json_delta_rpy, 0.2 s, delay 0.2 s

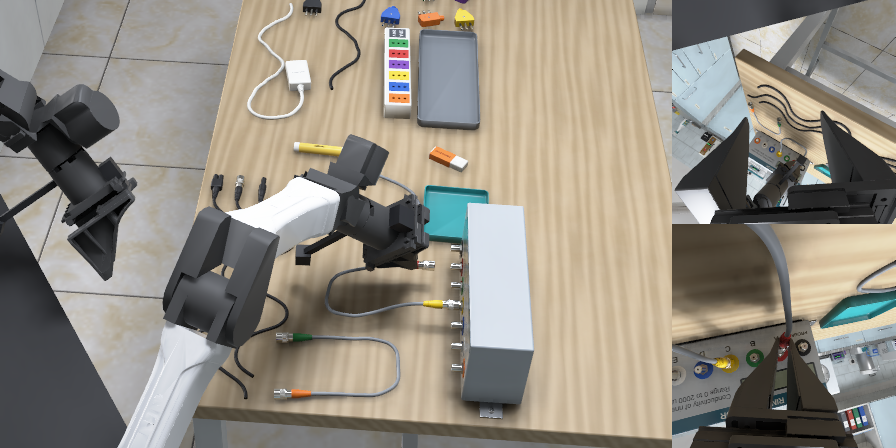R 619 -52 50, 73 -25 -63, 53 79 29, 10. L 230 112 96, 31 -61 -73, 31 79 -53, 75. Camera -42 -908 1210, 37 60 -71, 86 -51 2

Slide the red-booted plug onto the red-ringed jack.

{"right": {"position": {"x": 0.8, "y": -0.4, "z": 0.5}, "rotation": {"roll": 0.1, "pitch": -0.1, "yaw": 0.0}, "grip": 0.00}}
